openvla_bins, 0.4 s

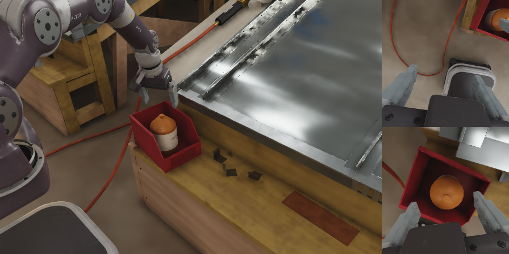R -100 -85 1061, 13 67 73, 94 15 -30, 94. L -366 -293 987, 6 80 59, 70 39 -60, 94. Camera 1051, -5 -80 -59

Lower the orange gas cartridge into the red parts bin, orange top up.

127 114 118 128 128 128 255 128 128 128 128 128 128 255
